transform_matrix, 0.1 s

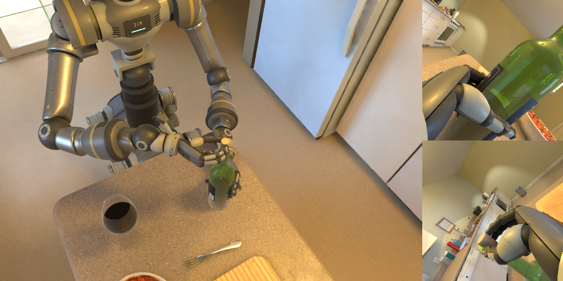R 676 16 333, 14 99 4, 99 -13 -6, 15, tips 11 27 104, 19 54 105, 6 55 105, -8 36 47, -18 35 43. L 681 24 108, 50 -87 -1, -87 -49 -8, 73, tips 14 6 105, 18 -84 106, 3 -76 107, -10 -76 103, -22 -75 92. Camera 1110 -290 1080, -50 31 -81, 49 87 3
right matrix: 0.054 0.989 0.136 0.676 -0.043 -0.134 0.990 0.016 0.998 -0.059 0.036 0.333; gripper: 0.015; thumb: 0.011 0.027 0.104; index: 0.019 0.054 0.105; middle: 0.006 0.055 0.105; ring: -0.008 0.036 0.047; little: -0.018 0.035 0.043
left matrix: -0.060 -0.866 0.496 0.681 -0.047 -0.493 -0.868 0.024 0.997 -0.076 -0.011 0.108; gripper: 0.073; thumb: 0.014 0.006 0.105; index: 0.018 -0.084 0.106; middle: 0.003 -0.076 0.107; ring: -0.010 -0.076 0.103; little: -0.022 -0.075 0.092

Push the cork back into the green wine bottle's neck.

right matrix: 0.055 0.989 0.136 0.677 -0.044 -0.133 0.990 0.017 0.998 -0.060 0.036 0.328; gripper: 0.000; thumb: 0.013 0.041 0.099; index: 0.018 0.047 0.103; middle: 0.006 0.047 0.102; ring: -0.009 0.036 0.047; little: -0.018 0.034 0.044
left matrix: -0.059 -0.866 0.497 0.681 -0.053 -0.495 -0.868 0.025 0.997 -0.078 -0.016 0.104; gripper: 0.058; thumb: 0.008 -0.008 0.107; index: 0.018 -0.080 0.107; middle: 0.003 -0.068 0.106; ring: -0.010 -0.074 0.103; little: -0.023 -0.074 0.092
